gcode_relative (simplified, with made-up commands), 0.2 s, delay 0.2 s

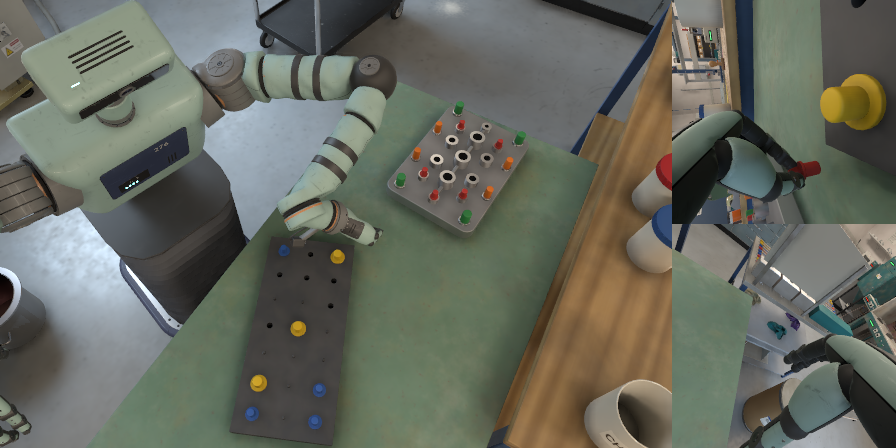R 508 -324 334, 0 0 -100, 98 -21 0, 81, tips 13 -10 103, 18 89 104, 3 90 105. L 531 272 40, -18 62 -76, -96 -27 0, 0, tips 12 -30 104, 14 -47 105, 5 -37 58. Base. Camera 845 -125 908, -37 35 -86, 68 74 1

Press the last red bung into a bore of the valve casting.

T2 G91 G1 X0.4 Y0.3 Z26.4 A-7.6 B-1.4 C-0.4 S0.0
T2 M100 (index) 0.0 1.1 -0.4
